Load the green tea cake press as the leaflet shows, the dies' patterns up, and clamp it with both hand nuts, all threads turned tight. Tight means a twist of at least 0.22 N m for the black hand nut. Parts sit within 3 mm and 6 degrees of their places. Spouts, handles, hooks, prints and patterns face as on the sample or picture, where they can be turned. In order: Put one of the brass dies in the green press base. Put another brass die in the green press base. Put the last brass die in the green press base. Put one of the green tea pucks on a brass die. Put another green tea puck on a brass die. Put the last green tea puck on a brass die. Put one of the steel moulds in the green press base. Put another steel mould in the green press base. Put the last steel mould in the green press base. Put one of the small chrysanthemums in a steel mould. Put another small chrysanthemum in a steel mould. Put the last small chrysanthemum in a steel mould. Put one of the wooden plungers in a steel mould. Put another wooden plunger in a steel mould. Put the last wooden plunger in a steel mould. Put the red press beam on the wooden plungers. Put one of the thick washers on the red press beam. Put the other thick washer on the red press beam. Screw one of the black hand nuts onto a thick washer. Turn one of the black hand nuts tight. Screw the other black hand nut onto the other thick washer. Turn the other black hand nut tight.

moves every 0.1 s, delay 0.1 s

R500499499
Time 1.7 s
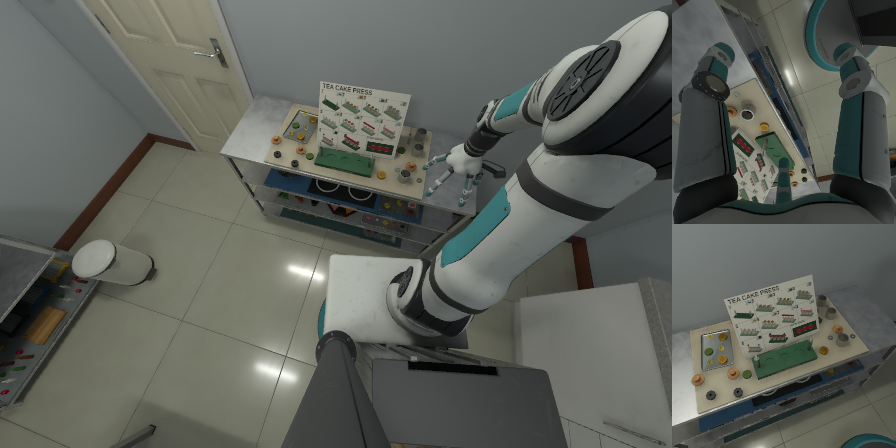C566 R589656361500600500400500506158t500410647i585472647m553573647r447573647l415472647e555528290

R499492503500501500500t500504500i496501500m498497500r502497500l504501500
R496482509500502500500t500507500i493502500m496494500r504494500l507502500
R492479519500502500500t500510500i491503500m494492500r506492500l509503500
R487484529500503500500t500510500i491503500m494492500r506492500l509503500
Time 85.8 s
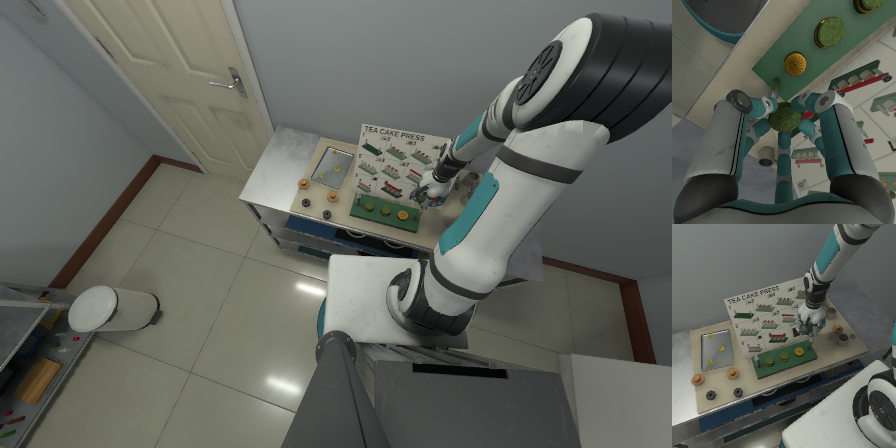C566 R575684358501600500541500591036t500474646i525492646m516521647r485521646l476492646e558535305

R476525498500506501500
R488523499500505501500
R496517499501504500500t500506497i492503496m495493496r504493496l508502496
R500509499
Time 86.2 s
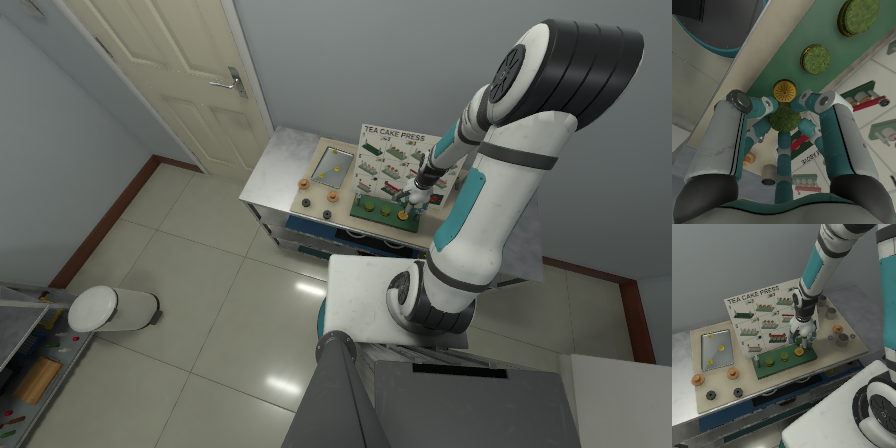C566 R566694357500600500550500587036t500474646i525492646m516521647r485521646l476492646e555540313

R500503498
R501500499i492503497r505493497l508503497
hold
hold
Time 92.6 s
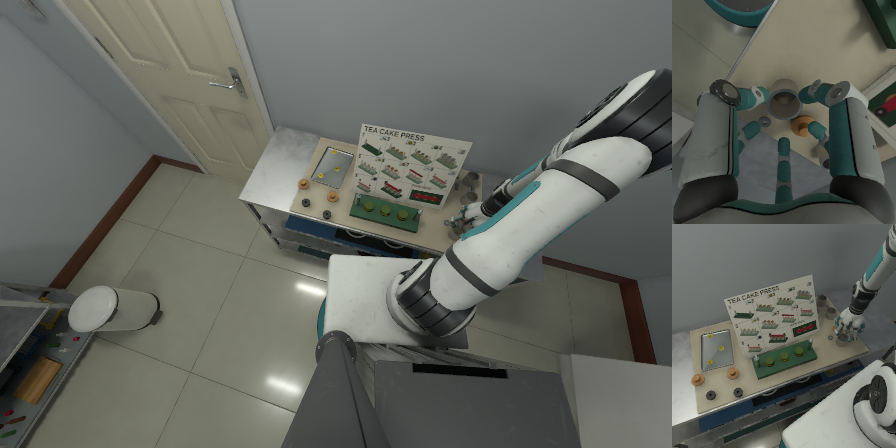C566 R621703338500600500548500588066t500459647i539488646m524533647r476533647l462488647e588549306

R499521499
R500519499t500502500i499500500m499499500r501498500l502501500
R500514499t500505500i496501500m497496500r503496500l505502500
R499510499t500505500r503496500
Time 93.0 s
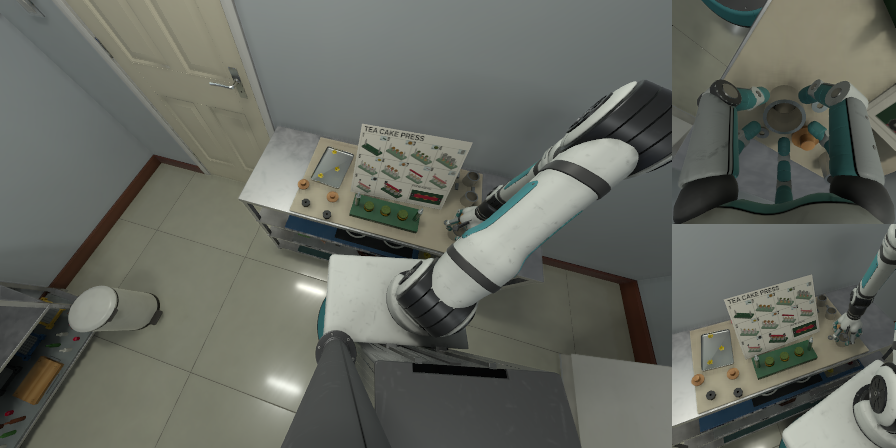C566 R621710338499600500548500588065t500460647i538488646m524533646r476533647l462488647e591554309

R499505499500499499500t500505500i496501500m497496500r503496500l505501500
Rt500505500i496501500m497496500r503496500l505501500
R499499499500500500500t500505500i496501500m497496500r503496500l505501500
Rt500503500m499500500r500499500l501500500
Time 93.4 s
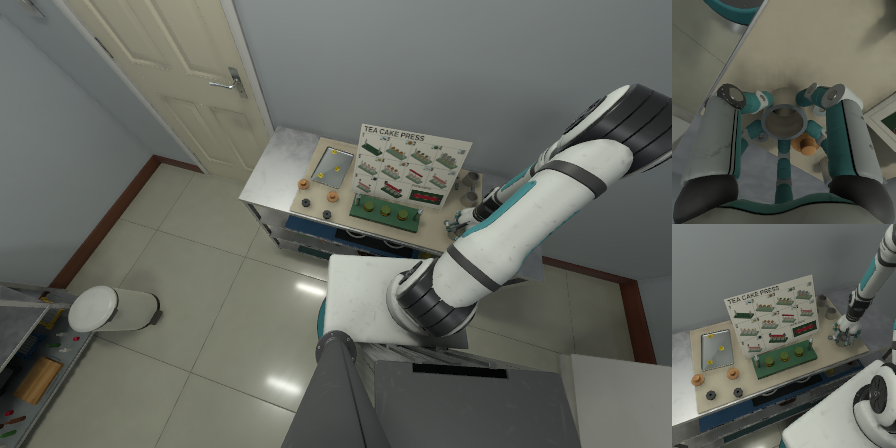C566 R621712338500600500547500588054t500466647i533489646m521529647r479529647l467489647e592556310

Rt500502499i499500500m499499499r501498499l502501499
Rt500508497i492503497m494491496r507491496l511504496
Rt500514494i483505493m488483492r512484492l519506492
Rt500517492i478507490m485479489r515479489l524508488
Rr514480489l523507489
R500499499500501500500
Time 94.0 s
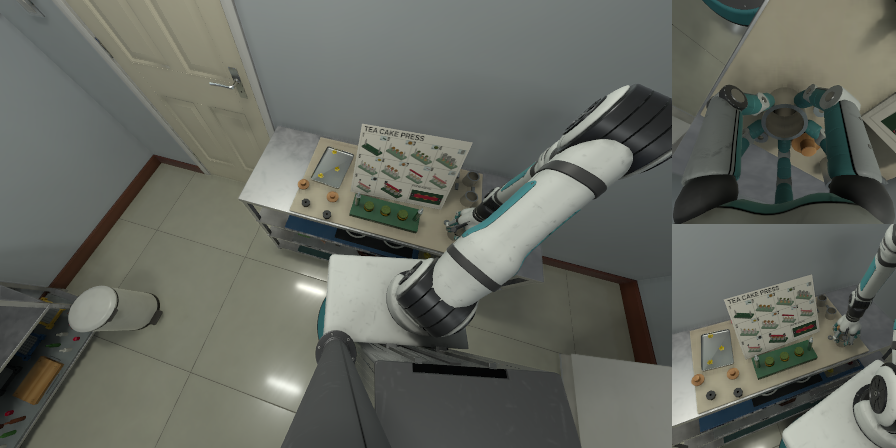C566 R621713338500600500547500588050t500468646i531489646m520527646r481527646l470490646e592556310

Rt500516493
hold
R499496499
R499485500
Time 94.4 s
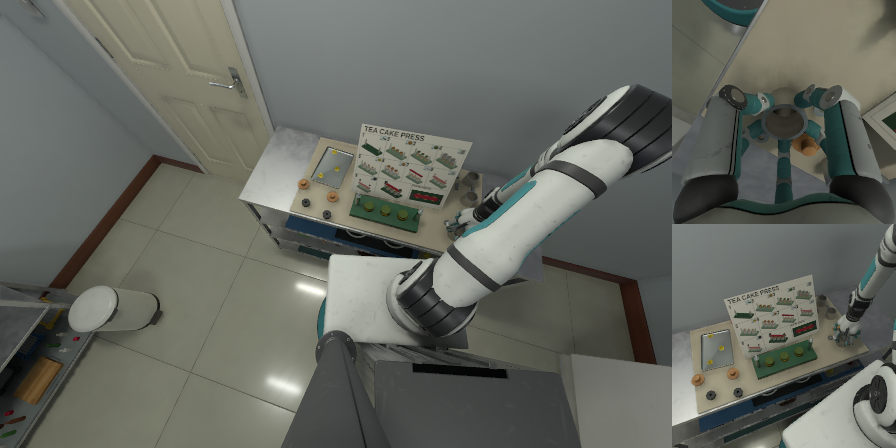C566 R621712338500600500548500588050t500468646i531489646m520527646r481527646l470490646e592556310

R498472500500499500500
R491461502500497500500
R482455505500495500500
R471458509500493500500
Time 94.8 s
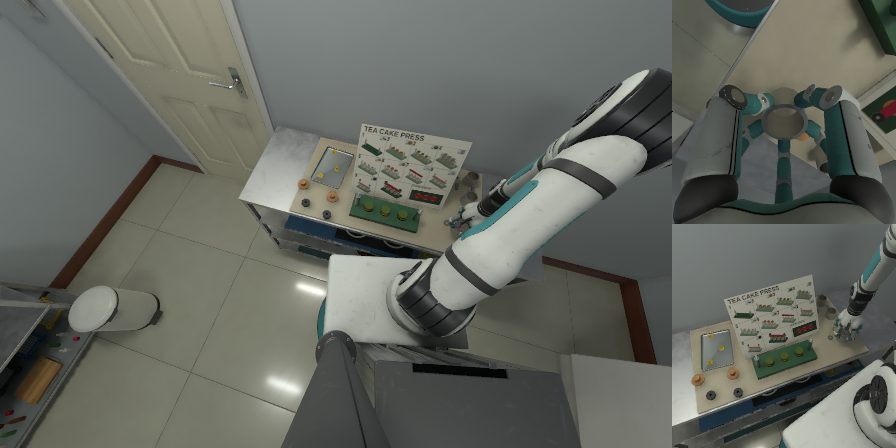C566 R618700338500600500545500589050t500468646i531489646m520527646r481527646l470490646e586549306

R463464511500493500500
R458469513500493500500
R457472513500493500500
R455475514500493501500
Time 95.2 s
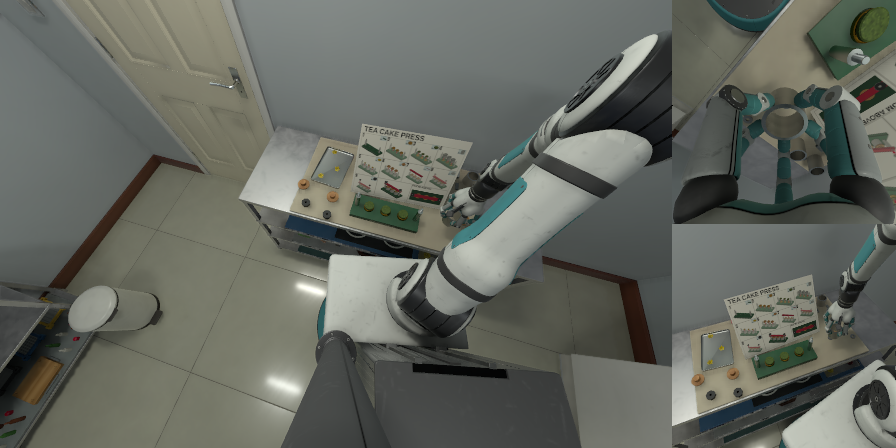C566 R603685344501600500536500593050t500468646i531489646m520527646r481527646l470490646e572537301

R454478515500493501500
R453481515500493501500
R452483515500493501500i479508490
R452486516501493500500
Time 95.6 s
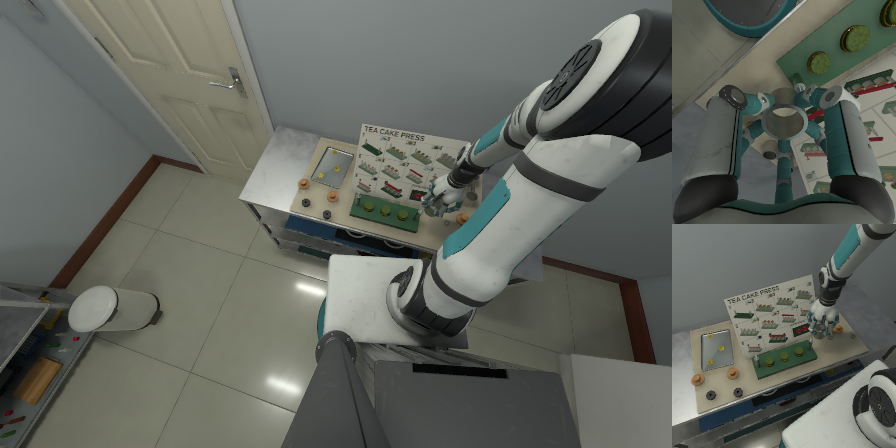C566 R583677350500600499526501597050t500468646i531489646m520527646r481527646l470490646e559531297

R452489516501493500500
R451492517500493501500
R450495517500493501500
R450500517500492501500
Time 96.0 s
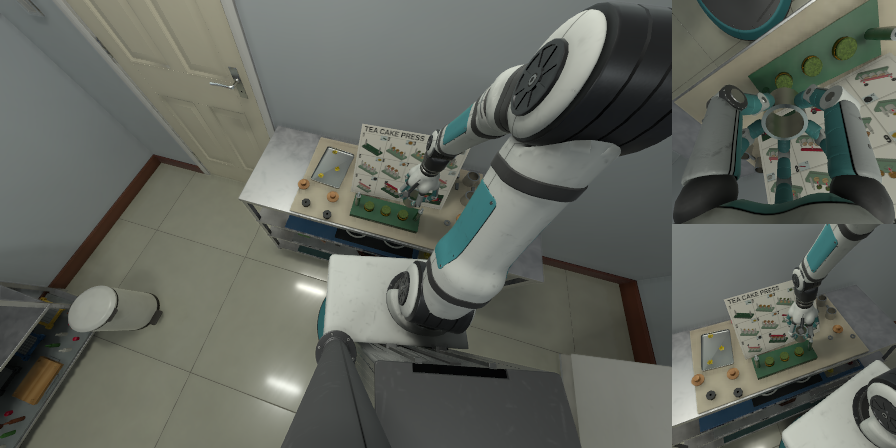C566 R559673358501600500514500599050t500468646i532490646m520527646r481527646l470490646e548530297

R451504516500492501500
R453510516500493501500
R456514515501494501500
R463519512501494501500
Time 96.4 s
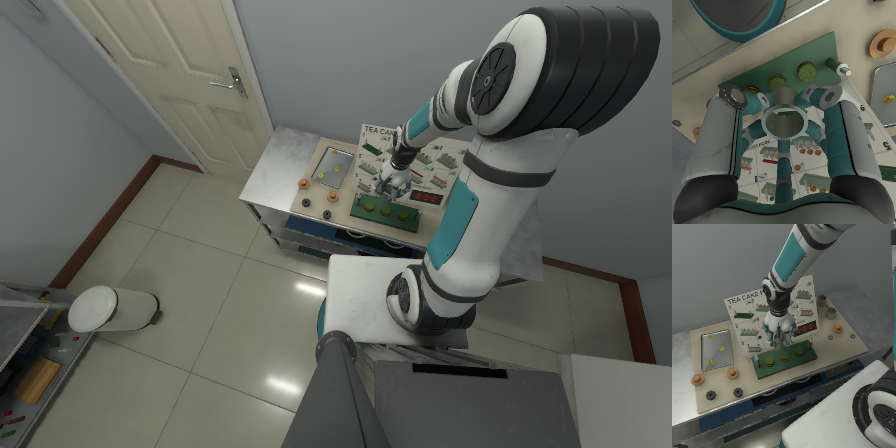C566 R538677365501600499504501600050t500468646i532490646m520527646r481527646l470490646e541533304

R473520509501495501500
R485519505500496501500
R494515502
R498509500
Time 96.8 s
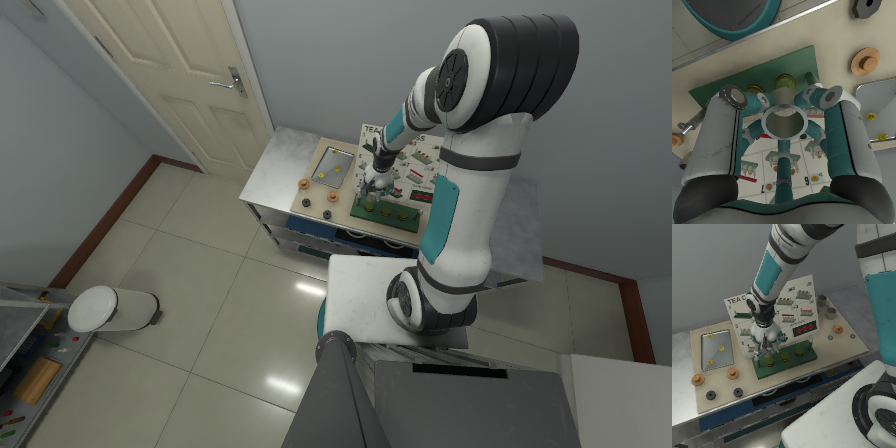C566 R530685368500600499498501600050t500468646i532490646m520527646r481527646l470490646e537538312

R500502499501499500500
R501499499
hold
hold
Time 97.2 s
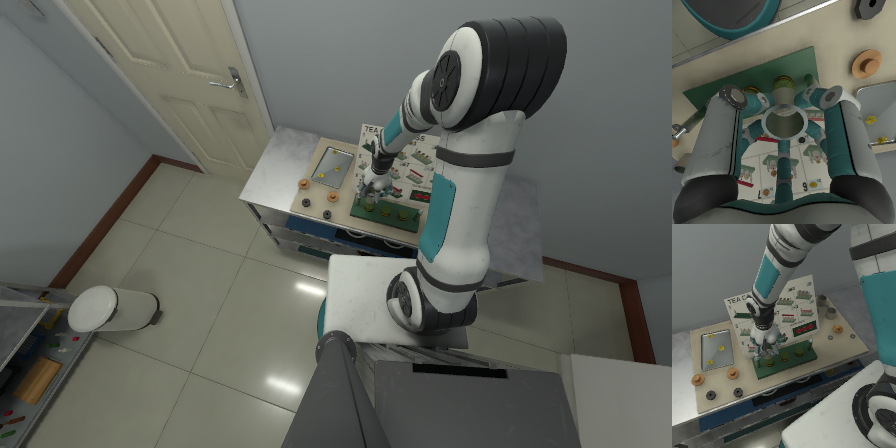C566 R530686368501600500497500600050t500468646i532490646m520527646r481527646l470490646e536538312

hold
hold
R502498499m487480490r514482490l522508490
hold
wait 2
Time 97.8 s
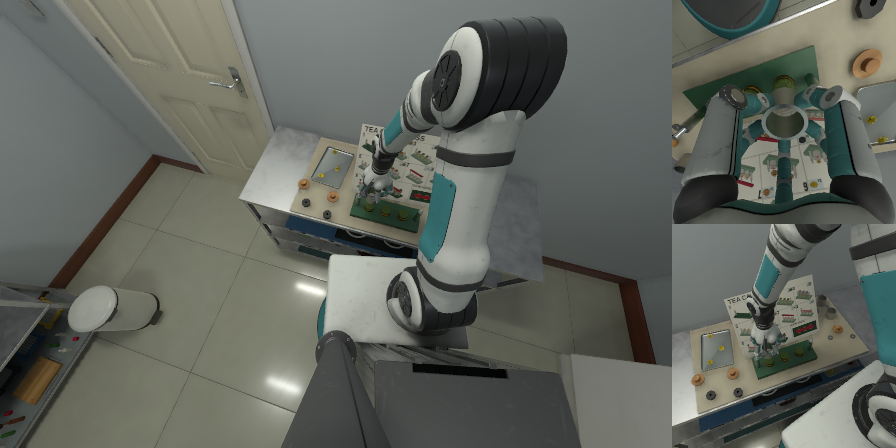C566 R530686368500600500497500600050t500468646i532490646m520527646r481527646l470490646e536538312

R502510499
R502522499500500501500
R502530499
R502531499
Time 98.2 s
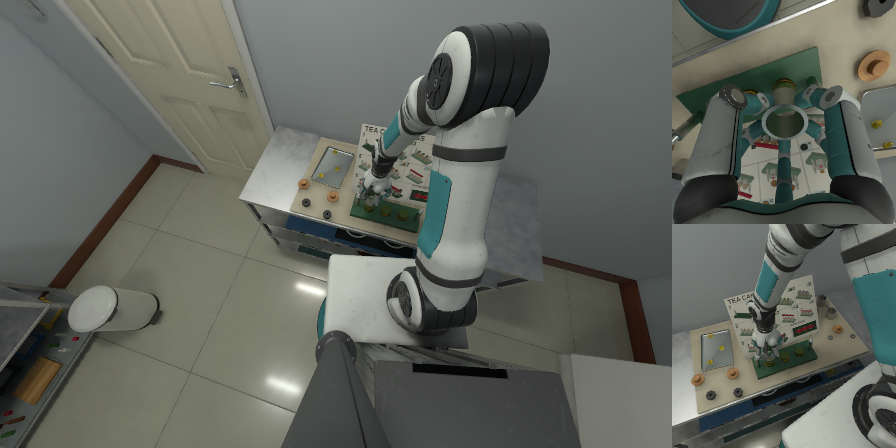C566 R531693368500600500497500600050t500468646i532490646m520527646r481527646l470490646e536541316

R501528498
R501523498
R501516499
R501510499
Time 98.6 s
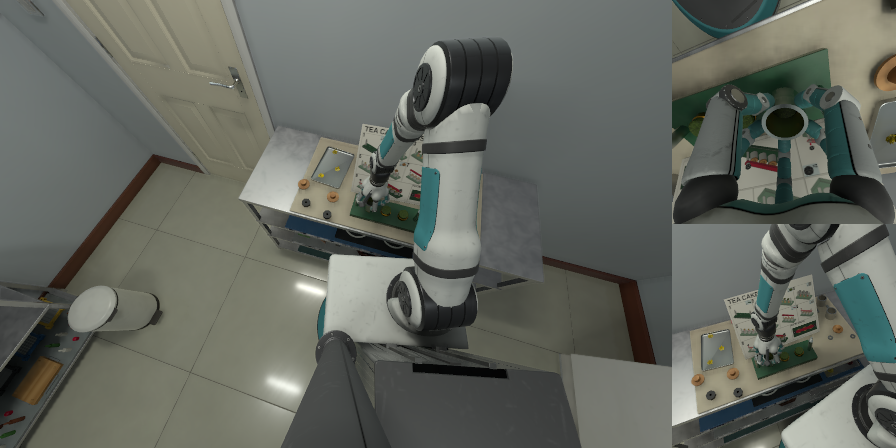C566 R531705368500600500497500600050t500468646i532490646m520527646r481527646l470490646e536549325

hold
hold
Ri479509489m486480489r513481490l522507490
hold
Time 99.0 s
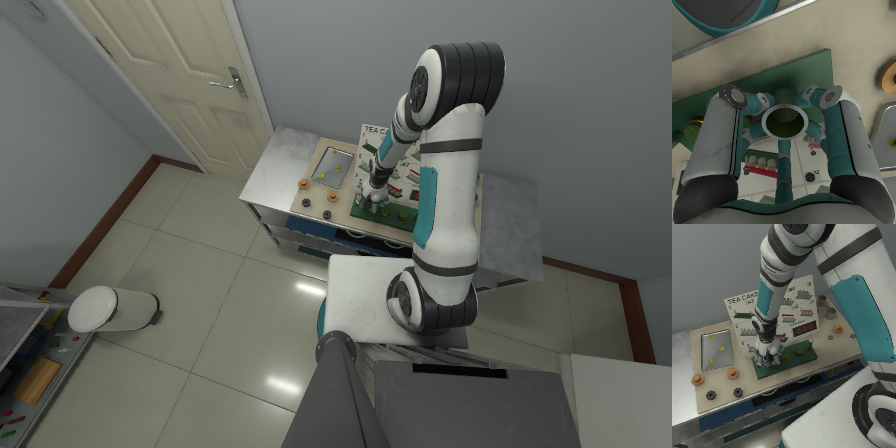C566 R531707368500600500497500600050t500468646i532490646m520527646r481527646l470490646e535551327

R501499499t500512496i484507493m489485493r510485493l517505493
Rt500504499i494502498m496494498r504495498l506502498
R501499499500499500500t500499500i500499500m501500500r500501500l500501500
R501499499500500500500i501500500m501500500l499500500
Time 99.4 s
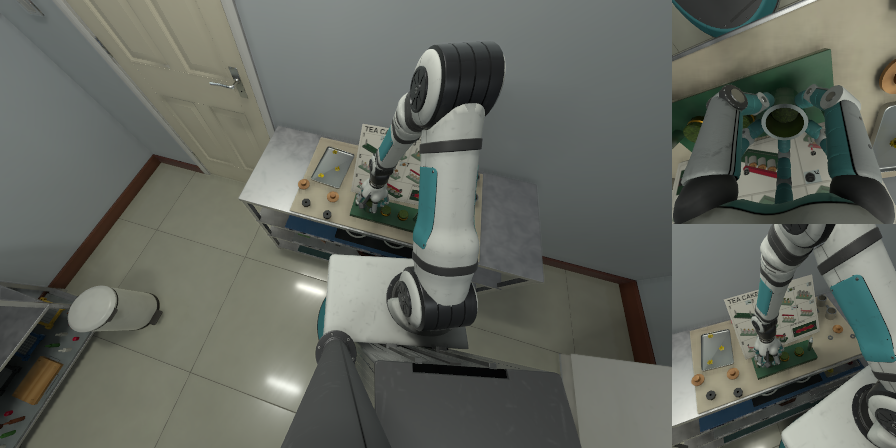C566 R531707368500600500496500600052t500467647i533489646m521528647r480528647l469490647e535551327

Rm501500500
Rt500500499i501500500m500501500r500501500l499500500
R500500499500499500500t500497500i502499500m501502500r498502500l498499500
R500500499500500500500t500494500i505498500m503504500r497504500l494498500
